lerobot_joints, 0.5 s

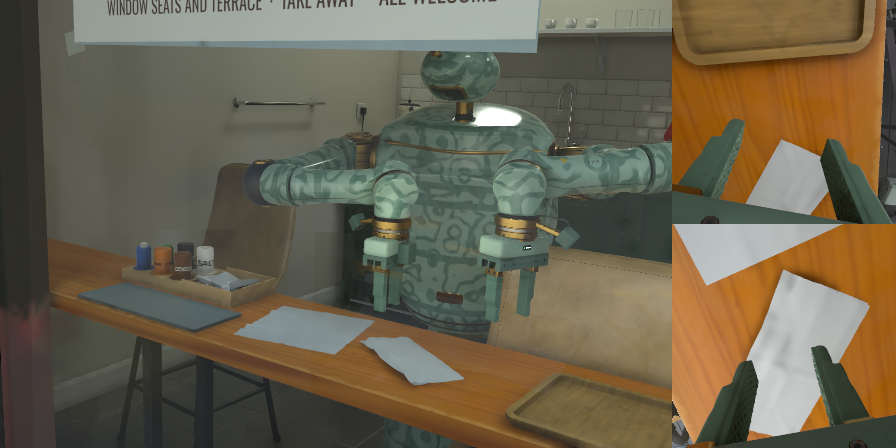R joints 99 20 -84 105 124 -117 44, 478 -40 97, 0 0 -100, -98 18 0, 43. L joints 119 39 -102 99 130 -100 -33, 557 186 137, 1 -1 -100, 84 -54 2, 60. Torso joints 178. Base. Camera 1668 348 474, -91 -38 -19, -39 92 4
{"right_j1.pos": 99.2, "right_j2.pos": 20.2, "right_j3.pos": -83.9, "right_j4.pos": 105.4, "right_j5.pos": 124.0, "right_j6.pos": -117.5, "right_j7.pos": 44.1, "right_grip.pos": 39, "left_j1.pos": 119.1, "left_j2.pos": 39.2, "left_j3.pos": -102.2, "left_j4.pos": 98.6, "left_j5.pos": 129.8, "left_j6.pos": -100.5, "left_j7.pos": -33.4, "left_grip.pos": 55, "t1.pos": 178.1, "forward.pos": 0.0, "left.pos": 0.0, "turn_left.pos": 0.0}

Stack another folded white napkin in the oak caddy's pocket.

{"right_j1.pos": 96.8, "right_j2.pos": 16.4, "right_j3.pos": -81.1, "right_j4.pos": 101.7, "right_j5.pos": 123.6, "right_j6.pos": -121.0, "right_j7.pos": 25.7, "right_grip.pos": 39, "left_j1.pos": 120.0, "left_j2.pos": 41.7, "left_j3.pos": -102.6, "left_j4.pos": 99.5, "left_j5.pos": 130.8, "left_j6.pos": -101.7, "left_j7.pos": -32.9, "left_grip.pos": 55, "t1.pos": 178.1, "forward.pos": 0.0, "left.pos": 0.0, "turn_left.pos": 0.0}
